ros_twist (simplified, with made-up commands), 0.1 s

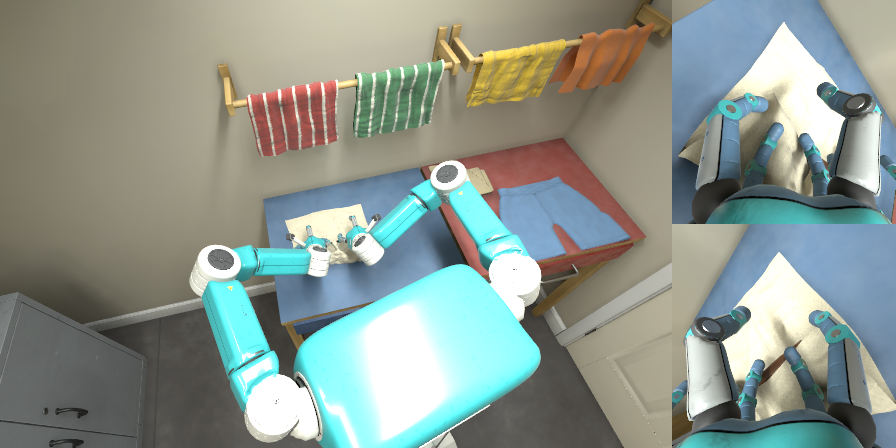R 484 -116 840, 70 -15 -70, -68 18 -72, 49, tips 0 -53 123, 45 0 128, 0 9 122, -45 0 129. L 515 26 840, 70 -15 -70, 68 -15 72, 49, tips 0 53 123, 32 0 123, 0 -10 123, -35 0 125. Base. Camera -92 181 1868, 52 -21 -83, -44 -90 -5

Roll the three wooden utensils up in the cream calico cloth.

right_twist: {linear: {x: -0.018, y: 0.003, z: -0.001}, angular: {x: 0.00, y: 0.00, z: 0.00}}
right_gripper: {position: 0.054}
right_thumb: {thumb_x: 0.000, thumb_y: 0.000, thumb_z: 0.000}
right_index: {index_x: 0.000, index_y: 0.000, index_z: 0.000}
right_middle: {middle_x: 0.000, middle_y: 0.000, middle_z: 0.000}
right_ring: {ring_x: 0.000, ring_y: 0.000, ring_z: 0.000}
left_twist: {linear: {x: -0.015, y: 0.005, z: 0.000}, angular: {x: 0.00, y: 0.00, z: 0.00}}
left_gripper: {position: 0.058}
left_thumb: {thumb_x: 0.000, thumb_y: 0.000, thumb_z: 0.000}
left_index: {index_x: 0.000, index_y: 0.000, index_z: 0.000}
left_middle: {middle_x: 0.000, middle_y: 0.000, middle_z: 0.000}
left_ring: {ring_x: 0.000, ring_y: 0.000, ring_z: 0.000}
cmd_vel: {linear: {x: 0.000, y: 0.000}, angular: {z: 0.00}}
